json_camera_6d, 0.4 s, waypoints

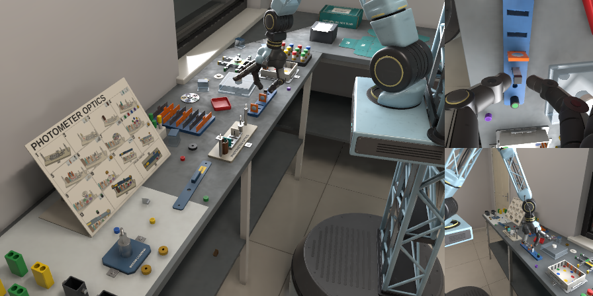R 175 -249 1777, -10 78 62, -90 -34 28, 21, tips 0 -23 176, 30 122 159, 0 21 178, -30 125 157. Base. Camera 888, -1 -82 -58
{"arm": {"position": [0.175, -0.249, 1.777], "rotation": [-0.424, 0.530, -0.735, -0.900, -0.338, 0.276], "gripper": 0.021, "thumb": [0.000, -0.023, 0.176], "index": [0.030, 0.122, 0.159], "middle": [0.000, 0.021, 0.178], "ring": [-0.030, 0.125, 0.157]}, "base": [0.000, 0.000, 0.000]}

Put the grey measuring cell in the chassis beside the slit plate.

{"arm": {"position": [0.175, -0.237, 1.785], "rotation": [-0.424, 0.530, -0.734, -0.900, -0.340, 0.275], "gripper": 0.021, "thumb": [0.000, -0.023, 0.176], "index": [0.030, 0.125, 0.156], "middle": [0.000, 0.021, 0.178], "ring": [-0.030, 0.124, 0.157]}, "base": [0.000, 0.000, 0.000]}
